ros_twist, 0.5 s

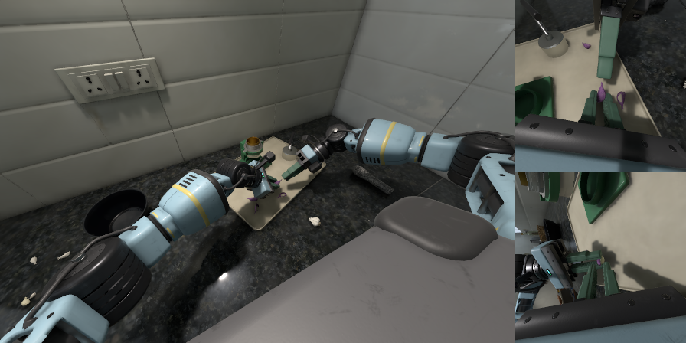R 502 -325 61, 13 79 -60, 14 -61 -78, 13. L 509 -282 37, 10 -72 -69, -96 12 -26, 14. Base. Head -27 45. Camera 167 -37 514, 63 -32 -71, -46 -89 0

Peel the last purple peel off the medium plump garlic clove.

right_twist: {linear: {x: 0.001, y: 0.005, z: -0.001}, angular: {x: -0.06, y: 0.02, z: 0.00}}
right_gripper: {position: 0.013}
left_twist: {linear: {x: -0.001, y: -0.003, z: -0.003}, angular: {x: 0.07, y: 0.00, z: 0.04}}
left_gripper: {position: 0.000}
cmd_vel: {linear: {x: 0.000, y: 0.000}, angular: {z: 0.000}}
head: {pan: 0.00, tilt: 0.00}
